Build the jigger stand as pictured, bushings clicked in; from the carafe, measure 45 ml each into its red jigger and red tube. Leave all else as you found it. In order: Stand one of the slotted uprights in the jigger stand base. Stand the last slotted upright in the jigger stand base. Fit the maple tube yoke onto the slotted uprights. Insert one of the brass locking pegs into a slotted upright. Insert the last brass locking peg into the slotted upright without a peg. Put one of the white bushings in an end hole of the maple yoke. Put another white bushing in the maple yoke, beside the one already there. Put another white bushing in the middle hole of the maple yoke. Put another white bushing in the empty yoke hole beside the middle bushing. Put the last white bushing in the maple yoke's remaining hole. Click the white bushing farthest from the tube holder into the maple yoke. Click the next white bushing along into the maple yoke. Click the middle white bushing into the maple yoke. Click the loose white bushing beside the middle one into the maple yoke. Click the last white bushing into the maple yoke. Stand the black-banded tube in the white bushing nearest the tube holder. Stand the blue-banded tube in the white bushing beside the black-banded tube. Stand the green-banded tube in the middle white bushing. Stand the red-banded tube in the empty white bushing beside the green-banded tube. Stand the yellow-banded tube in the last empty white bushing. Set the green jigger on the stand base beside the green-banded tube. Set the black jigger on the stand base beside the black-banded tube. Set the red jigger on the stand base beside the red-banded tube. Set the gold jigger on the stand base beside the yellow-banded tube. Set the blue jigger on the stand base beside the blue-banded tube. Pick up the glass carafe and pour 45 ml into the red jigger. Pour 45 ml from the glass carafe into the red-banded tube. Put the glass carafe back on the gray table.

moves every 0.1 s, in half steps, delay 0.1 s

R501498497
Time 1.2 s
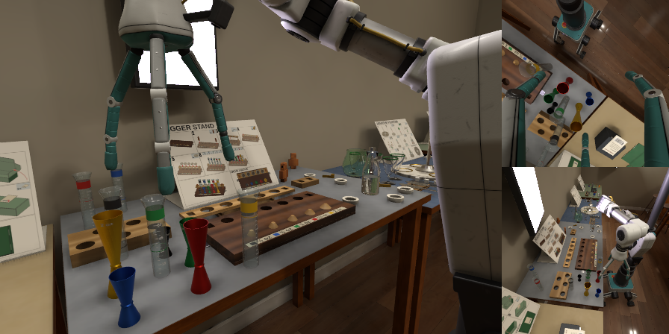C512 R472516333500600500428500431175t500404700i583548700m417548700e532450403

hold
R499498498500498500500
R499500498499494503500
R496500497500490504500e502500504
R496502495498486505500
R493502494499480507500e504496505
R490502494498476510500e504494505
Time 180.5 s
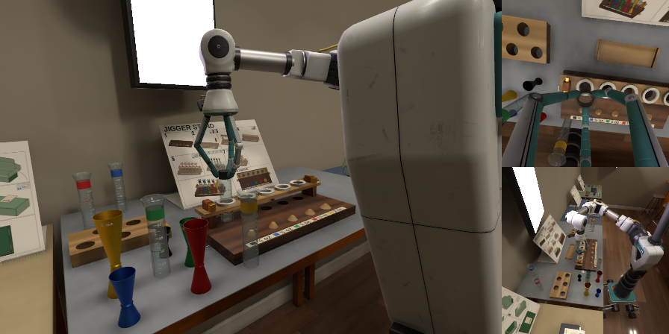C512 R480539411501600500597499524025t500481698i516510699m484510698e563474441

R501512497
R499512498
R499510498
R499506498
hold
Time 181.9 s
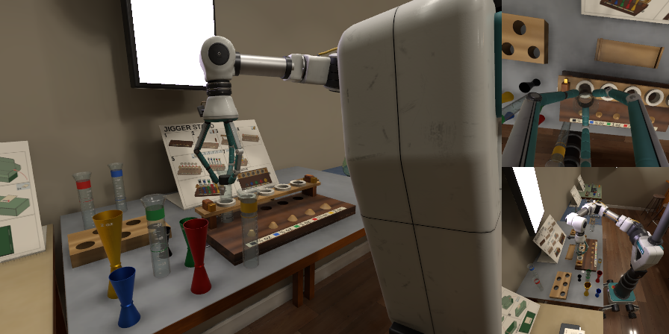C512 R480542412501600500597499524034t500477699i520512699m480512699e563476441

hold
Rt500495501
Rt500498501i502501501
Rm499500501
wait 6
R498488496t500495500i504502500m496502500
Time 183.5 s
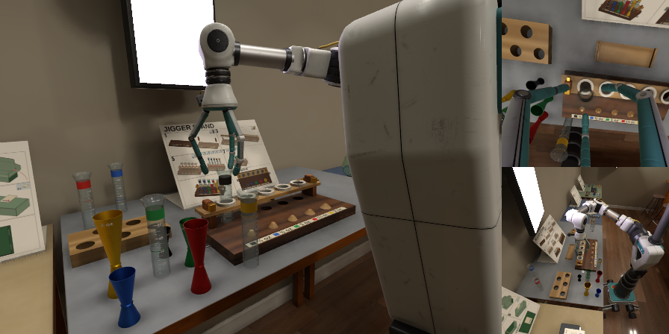C512 R480532412500600500598500521076t500456700i538522700m461523700e563471440

R449450513508542512500
R433472516509558515500
R417490521511570519500
R406502527513578523500
R402506526516580524500
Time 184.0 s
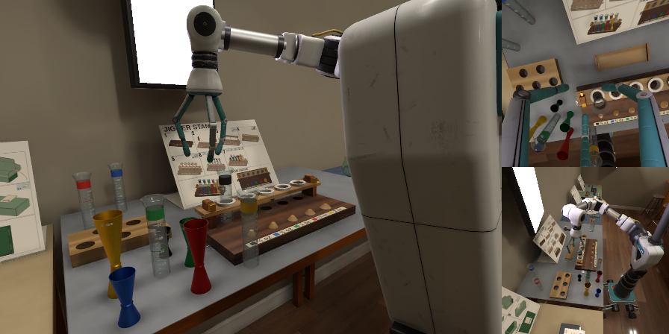C512 R464526417490599509597511478077t500455700i539522700m461522700e555466437

R402506526516582524500
R401506525514582524500e432480468
R402508526513582527500
R404506526510580531500
R404508526507578534500
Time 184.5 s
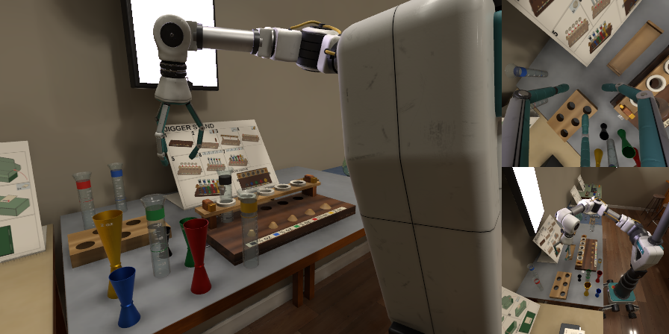C512 R442528425484595527563531429077t500455700i539522700m461522700e539462429

R405508527504576540500
R403510528502574546500
R403508528501572548500
R405508527501572548500
R405508527501572548500
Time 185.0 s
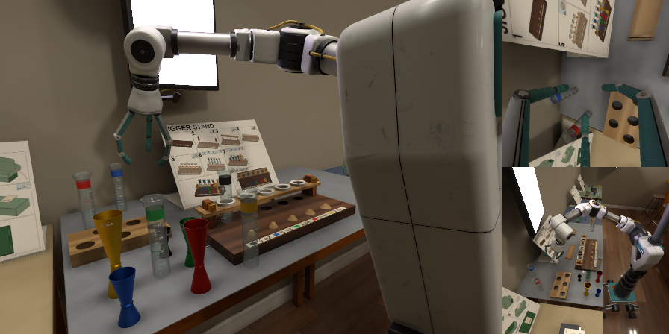C512 R420530432473588540503542409077t500455700i539523700m461522700e526464423

R404510526501570548500
R411508522502564546500
R421508520501556539500
R441504515501542530500
R460500508501530522500
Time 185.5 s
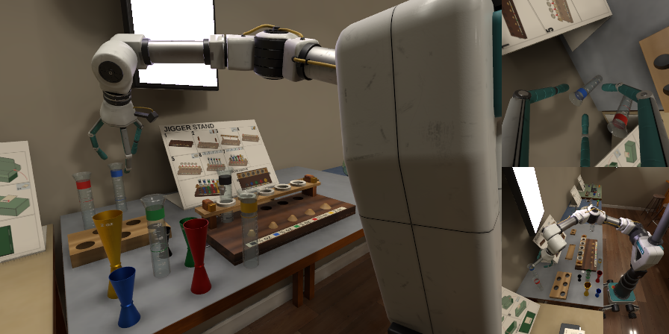C512 R401532439469579553450534420077t500455700i539523700m461522700e512469413

R479498503
R493498499
hold
hold
hold
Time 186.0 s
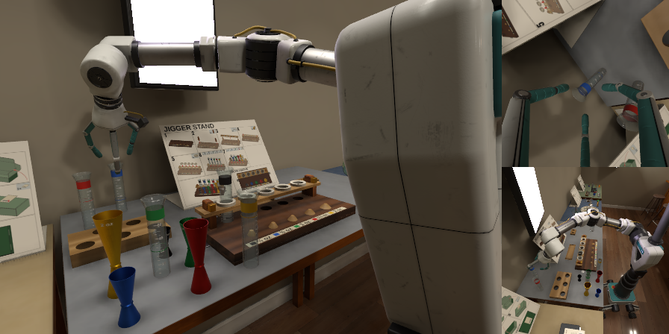C512 R398532440469577556443532424077t500455700i539523700m461522700e509469411

R501498497
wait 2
R496502502
R493508508
R485518516
R480528523
R477538531
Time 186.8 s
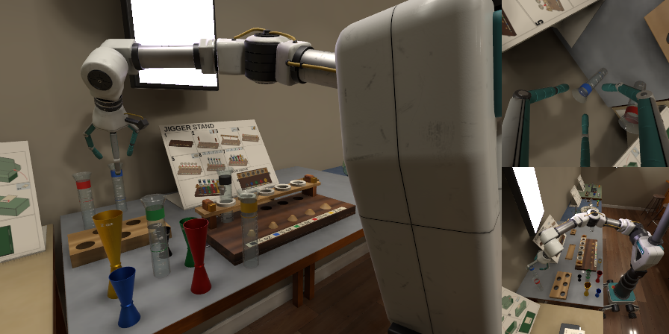C512 R396534442469577556443532424077t500455700i539523700m461522700e508472410

R478544533
R481540529
R486532522
R491520513
R496512506
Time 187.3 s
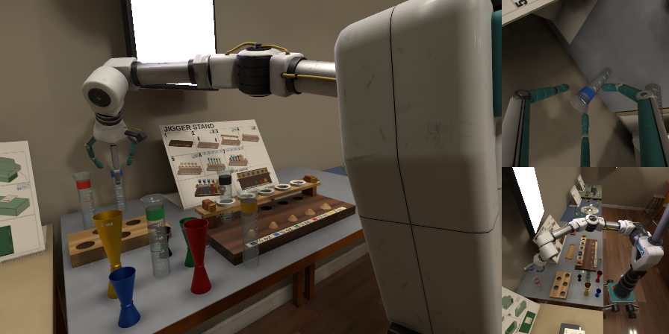C512 R392542449469577556443532424077t500455700i539523700m461522700e504479408

hold
hold
hold
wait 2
Rt500506500i495497500m505497500
Rt500511500i490494500m510495500
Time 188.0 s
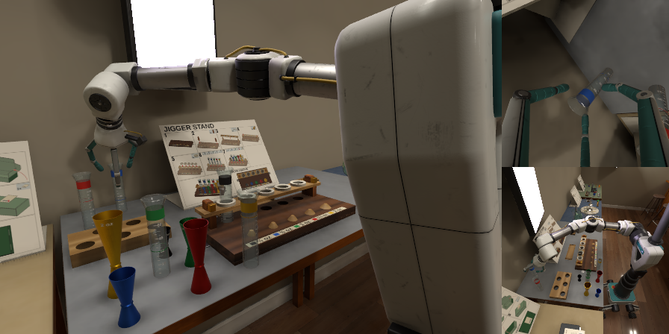C512 R392544449469577556443532424075t500457700i538522700m462522700e504480408

Rt500512500i489494500m511494500
Rt500512500i489494500m511494500
Rt500513500i489493500m511494500
Rt500513500i489493500m511494500
Rt500503499i496497499m504497499
